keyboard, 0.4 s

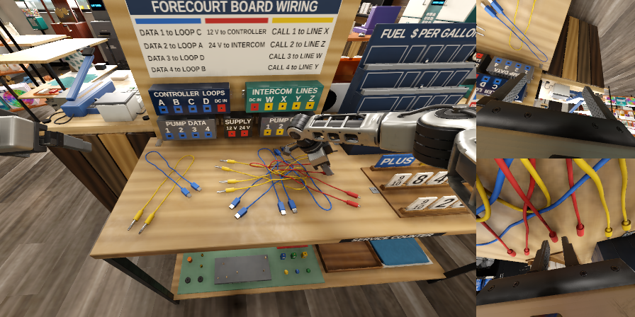R 314 440 421, 63 77 -7, 11 0 99, 25. L -381 230 274, -8 77 64, -99 0 -14, 110. Base. Head -8 43. Camera 470, 0 68 73, 100 0 0

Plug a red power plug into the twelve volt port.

R> d1 f10
